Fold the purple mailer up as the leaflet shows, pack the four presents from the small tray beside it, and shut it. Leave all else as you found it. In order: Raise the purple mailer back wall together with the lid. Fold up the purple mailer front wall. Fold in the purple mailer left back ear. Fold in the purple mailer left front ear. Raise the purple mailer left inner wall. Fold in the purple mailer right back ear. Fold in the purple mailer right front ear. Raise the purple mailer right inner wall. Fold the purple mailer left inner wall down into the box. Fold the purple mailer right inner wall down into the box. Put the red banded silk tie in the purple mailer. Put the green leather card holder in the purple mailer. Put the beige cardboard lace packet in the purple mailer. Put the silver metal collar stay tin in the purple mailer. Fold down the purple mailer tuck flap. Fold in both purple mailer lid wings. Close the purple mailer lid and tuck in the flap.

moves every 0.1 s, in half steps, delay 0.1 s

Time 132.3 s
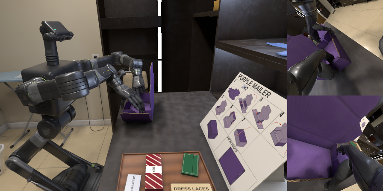C523 R479607460510599494587489452096t515483620i521611621m504612622r487612619l472610598e433552399 L486613509521598495510503599005t515462623i523442625m506442625r490457556l478458551e444567602

R492490482502468499500 Lt502484494m499510496
R492488482502466499500
R492488482500466500500
R492486484500470500500
R492480490
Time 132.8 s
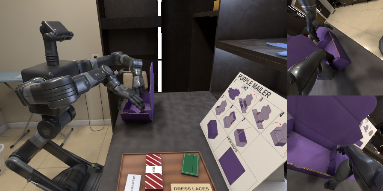C523 R477605456511599497596489476096t515483620i521611621m504612622r487612619l472610598e425553387 L486613509521598495510503599004t515462623i523442624m506442625r490457556l478458551e444567602

R497474497
R498470501500500500500
R498468501
R496460499e493476504
R494454500500496500500e485474494
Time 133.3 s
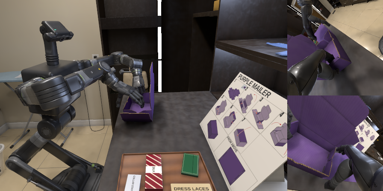C523 R477599455510599498598489483096t515483620i521611621m504612622r487612619l472610598e421552384 L486613509520598495510503599004t515462623i523443624m506442625r490457556l478458551e444567602

R496462495504482501500
R499474490507470502500
R499482485507464502500
R499480485509462501500
R499480485509460501500
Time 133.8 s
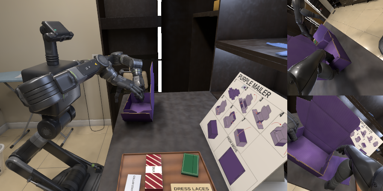C523 R476591454509600503600491500096t515483620i521611621m504612622r487612619l472610598e415551379 L486613509520598495510503599004t515462623i523443624m506443625r490457556l478458551e444568602

R499482485509460501500
R500482487509460501500
R502482487509462501500
R502480487509462501500
R501484489506466500500
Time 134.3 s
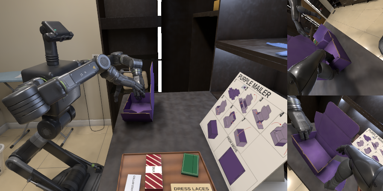C523 R477586451505599513594491534096t515483620i521611621m504612622r487612619l472610598e407556372 L486613509520598495510503599004t515462623i523443624m506443625r490457556l478458551e444568602

R500488494504478499500
R497496499502492499500
hold
hold
hold
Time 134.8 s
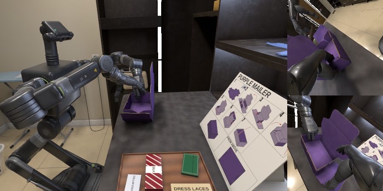C523 R477584449502598517587489548096t515483620i521611621m504612622r487612619l472610598e406559370 L486613509520598495510503599004t515462623i523443624m506443625r490457556l478458551e444568602

hold
hold
R496498499e497492499
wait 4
Rt500500501i501499501m500499500r500497500 Lt502484494m500510495
Rt500503502i502497502m501498501r500476501l501488506
Rt500505503i503495503m502496502r501441485l504455506
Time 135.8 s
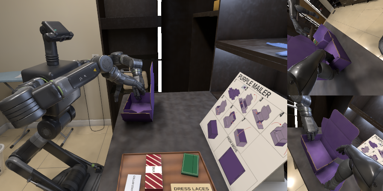C523 R476584449502598517587489548096t515482620i521611621m504612622r487611619l472610598e405558370 L486613509520598495510503599004t515462623i523443624m506443625r490457556l478458551e444568602

Rt500505503m502495503r502436459l507433482
Rr503456451l505445458
Rl504475457
Rr501498487
Rr500500497l500500493
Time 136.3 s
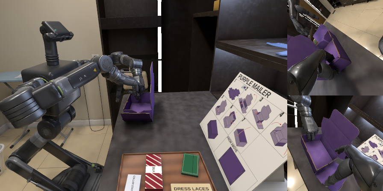C523 R476584449502598517587490548096t515488623i524606624m506606625r490540573l478538568e405558370 L486613509520598495510503599004t515462623i523443624m506443624r490457556l478458551e444568602

Rr500500498l500500498
Rr500500498
Rr500500498
Rr500500498l500500499
Ri500498501r500501498
R499500492501492496500t500506502i500490502m500494500
R499502477501478489500t500511501i500484501m500488499
R500504466501468485500t500511501m500489500
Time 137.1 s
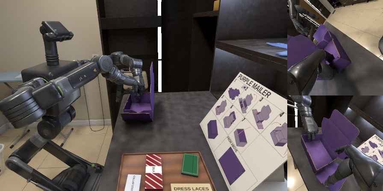C523 R476584449503598517586489549096t515489623i524603625m506605626r490540567l478539560e405558370 L486613509520598495510503599004t515462623i523443624m506443624r490457556l478458551e444568602

R501504464501466483500t500511500i500491499m500489500
R501506464502466480500t500511500i500490500m500488500
R501506464502466480500t500512500i500494500m500488500
R501506464503464482500t500504500i500495500m500495500
R501504464501464483500t500503500i500498500m500496500
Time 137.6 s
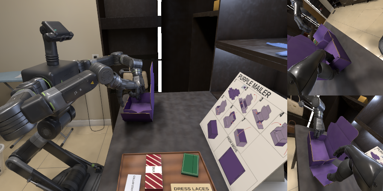C523 R477586440512597521566476571062t515507625i524583625m506585625r490541567l478539560e398566365 L486613509520598495510503599004t515462623i523443624m506443624r490457556l478458551e444568602

R501506464501464483500i500499500m500499500
R501506464502466480500t500508500i500496500m500496500r500500498l501501499
R500508462503466482500t500501500i500499500m500499500r500500499l501500500
R500508460503466482500t500505500i500497500m500497500
R500512454503464482500t500499500i500502500m500501500r500500501l500500501e500514500
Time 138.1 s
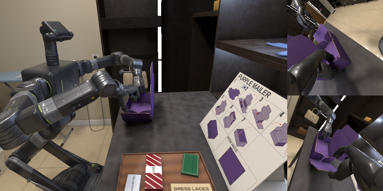C523 R478588431520594528537467587052t515514625i524580625m506581625r490541565l479539559e395572364 L486613509520598495510503599004t515462623i523443624m506443624r490457556l478458551e444568602

R499516446505466482500
R498526429506474485500i500502500
R493540414510486491500
R491546435511494494500
R497544484510498497500
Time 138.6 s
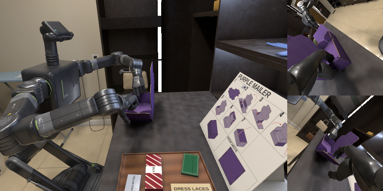C523 R478594415525589538511458590054t515513625i524581625m506581625r490541566l479539560e393577363 L486613509520598495510503599004t515462623i523443624m506443624r490457556l478458551e444568602

R502538527508498499500
R503536541508500499500
R503524541506500500500e501510502
R502502544504500499500e503500501
R503486547e509494503
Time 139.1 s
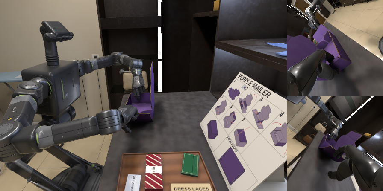C523 R479603417526585546509451587054t515513625i524581625m506581625r490541566l479539560e392582363 L486613508520598495510503599004t515462624i523443624m506443624r490457556l478458551e444568602

R504478549500500500500
R504472549
R504470549
R504472549
R504474551
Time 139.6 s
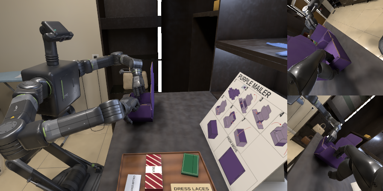C523 R480598429526585547509450586054t515513625i524581625m506582625r490541566l479539560e395581364 L486613508520598495510503599004t515462624i523443624m506443624r490457556l478458551e444568602

R504480551m501500500
R502484552
R501490542 Lt502485494i499507498m499511494
hold
hold
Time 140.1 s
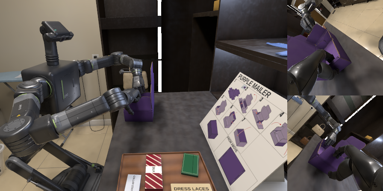C523 R481594441526585546509450586054t515513625i524581625m507581625r490541566l479539560e401580367 L486613508520598495510503599004t515462623i523443624m506443624r490457556l478458551e444568602

Rm499500500
hold
R500498506
R501498523e509490503
R503500541e520490508
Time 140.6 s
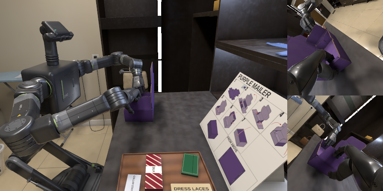C523 R481594442526585546509450586054t515513625i524581625m506581625r490541566l479539560e401580367 L486613508520598495510503599004t515462623i523443624m506443624r490457556l478458551e444568602

R502504552
R504512549
R502520546
R502528539
R500536534
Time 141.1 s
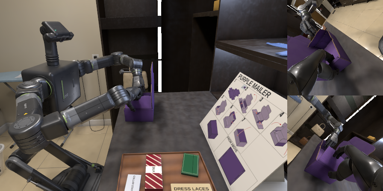C523 R482597453526585546509450586053t515513625i523579625m506581625r490541566l479539560e406580369 L486613508520598495510503599004t515462623i523443624m506444624r490457556l478458551e444568602

R500542527498500501500i501504501
R502542525494500500500
R502538525490500501500
R501522516
Rt501503500i500502500
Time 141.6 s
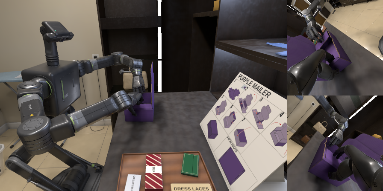C523 R483607459525587543509454588058t514510625i524583626m506581625r490541566l479539560e409583372 L486613509520598495510503599004t515463623i523444624m506444624r490457556l478458551e444568602

Rt502510499i499499499m500497499r500500498l500500499
Rt502511499r500500497l500500497
Rt502510500i500497500
R497500505t502509500i500498500m500497500r500500497 Lt502483494m500509495
Rl500501498
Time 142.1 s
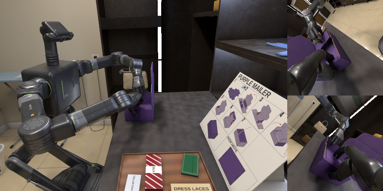C523 R483607459525587542509454588056t514511624i524583625m506580625r490540564l478539557e410583372 L486613509520598495510503599004t515463624i523444624m506444624r490457556l478458551e444568602

R497500503496498499500m500498500
R496502501492498501500l501500500
R498502501
R498500501
R498498501498498501500
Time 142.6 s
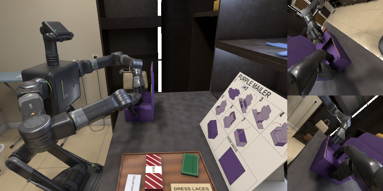C523 R483608459525589539509458590054t514513624i524582625m506580625r490541562l479539556e410582372 L486613509520598495509503599004t515463624i523444624m507444624r490457556l478458551e444568602

R497498503m500497500
R497500503494500500500e505486503
R497502503490500501500e508480504
R497504503486500502500
R498504501486500502500t501507499i500497500m500496499
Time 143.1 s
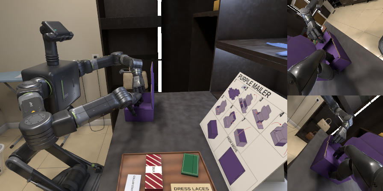C523 R483608459524591534508463592052t514514624i523582625m506579625r490541562l479539556e411579372 L486613509520598495509503599004t515463624i523444624m507444624r490457556l478458551e444568602

R498504501485500501500
R498504501485500501500t502507500i500496500m500495499
R498502501485500501500
R497502499484500503500i500497500m500495500
R497504499484500503500t502506500i500497500
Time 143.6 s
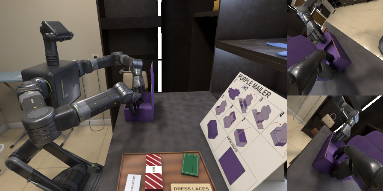C523 R483609458523595523509475596045t514518624i524579625m506576625r490541562l479539556e413576374 L486613509520598495509503599004t515463624i523444624m507444624r490457556l478458551e444568602

R499504498485500501500i500496500m500495500
R499502498487500500500t501506499
R497502499488500502500t501506499i500497500m500495499
R497502497488500502500i500497500m500495499
R497500497487500500500t501506499i500496499m500494498
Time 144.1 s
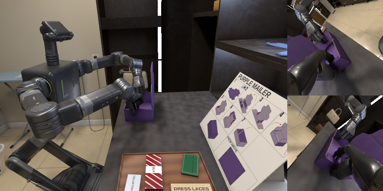C523 R482610457522597511509487599038t515522624i524576625m506573625r490541562l479539556e416572376 L486613509520598495510503599004t515463624i523444624m507444624r490457556l478458551e444568602

R497500499485500501500t501507499i500496499
R497502499484500501500t501507499m500495499l500500499
R499502498480500502500t501507499i500497500m500495499e516470516
R499502498475502502500t500508499i500496500m500495499r500501499
R499500496485502501500t500508499i499496500m500494499
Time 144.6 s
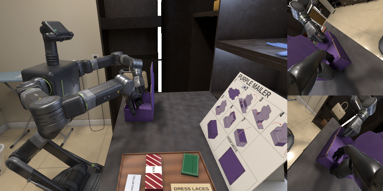C523 R482611456520598497509502600029t515527623i524572625m506570624r490541562l479539556e419568378 L486613509520598495510503599004t515463624i523444624m507444624r490457556l478458551e444567602

R498498492500500500500t500509498i499495499m500493498l500501499
R498496486510500499500t501510498i499494499m500492498r500500499
R498494486514500498500t501510498i500493499m500491498
R496494489516500499500t501509498i500494499m500491498r500500499
R498496492520500498500t500509498i500493499m500491498
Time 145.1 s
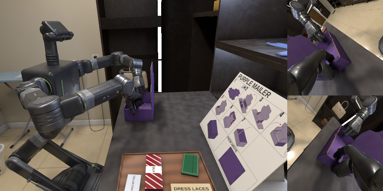C523 R482611454521598499509499600017t515534623i523566624m506565624r490541561l478540555e418567377 L486613509520598495510503599004t515462623i523443625m507444624r490457556l478458551e444567602

R498498494522500497500t500510497i499493498m499490497r500501499l500500499
R498498494522500497500t500511497i499492498m499489496
R499496496523500499500t501513496i499491498m499487495r500500498
R499496496523500499500t502514496i499491498l501500499
R498498494522500497500t502515495i499491497m500486494
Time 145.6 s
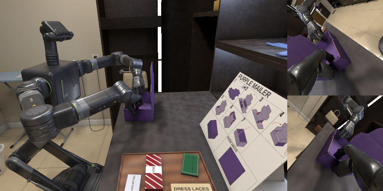C523 R482611454522596517509480598014t515535623i523564625m506563625r490542559l478540554e413573373 L486613508520598495510503599004t515462623i523443625m507443624r490457556l478458551e444567602

R498498494522500497500t502517494i499490497m499485494r499501499l500501499
R497500499508500499500t502518494i499489497m499484493
R499502503490500501500t502519493i499488496m499483492
R500504506477500501500
R498506507473500502500t502517494i498490497m499485493r500500499l500500499
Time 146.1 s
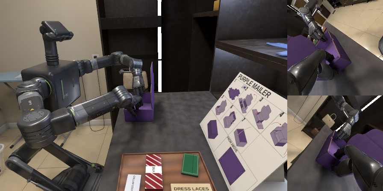C523 R482611454523595522509475596013t515535623i524563625m507563626r490542558l478541553e411577372 L486613508520598495510503599004t515462623i523443625m507443624r490457556l478458551e444567602

R497510505472500503500r500501498e525466517
R499514504472500503500t502521492i498490497m499484493e522466516
R499514503480500502500t503525490i499488496m499484492
Ri499489496
Rt502526489l501501499
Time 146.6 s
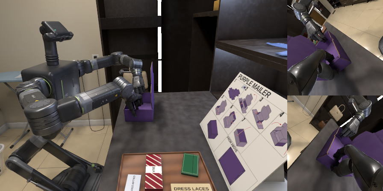C523 R482611454522597504509494599013t515534624i523562624m506561624r490543556l478541551e416569376 L486613508520598495510503599004t515462623i523443625m507443624r490457556l478458551e444568602

R499514496i499490497m500485493
hold
R499514496494500502500t502516494i499494498m500491496
R497510499489500504500t500503499i499499499m499498499l500499500
R498508501484500503500t499499500i500501500m499500500
R498504501482500502500t500499500m500501500
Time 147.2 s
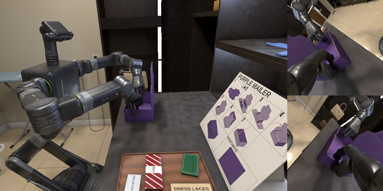C523 R482611454521598500509498600015t515532624i523563624m505562624r490543556l478542551e417568377 L486613508520598495510503599004t515462623i523443625m507443624r490457556l478458551e444568602

R498500501482500502500m500501500
hold
hold
hold
Rt500501500i500502501m501502501r500497508l501498507
Rt501513496i499497499m501496499
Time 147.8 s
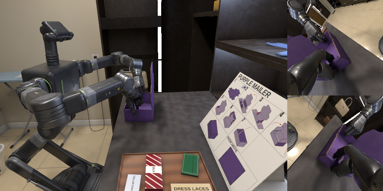C523 R482611454520598491509507599018t515531624i523564624m505563624r490543556l478541551e419565379 L486613508520598495510503599004t515462623i523443625m507443624r490457556l478458551e444568602

Rt503524492i499491498m500491497r500499504l501499504
Rt503528488i498487496m500487495r500501498l501501498
Rt503526489
Rt503526489i498486496m499485494r500500497
Rr500501497l500500498
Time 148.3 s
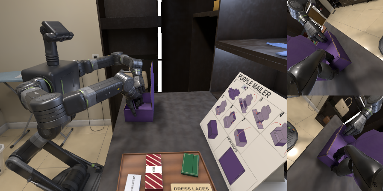C523 R482611454520598491509507599015t515535623i523565625m506564625r490541560l479540555e419565379 L486613508520598495510503599004t515462623i523443625m507443624r490457556l478458551e444568602

R497500499508502499500i499487496
R498498494520502498500r500501497l500501498
R498498492528500497500
R498498494528500497500
R499498496528500497500t504523490m500487494r500501499l500501499
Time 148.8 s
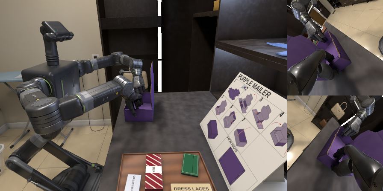C523 R482611454521598503509495599013t514536623i523564625m505563625r490542557l478541552e416569376 L486613508520598495510503599004t515462623i523443625m507443624r490457556l478458551e444568602

R499496496530500496500t503517493i499491497m500490495
R499496496531500498500t503519493i499490497m500488495
R497498499529500499500t504521491i498489496m500487494
R498500501512500498500t504522491i498488496m500486493e492508496
R499502504491500499500t504521491
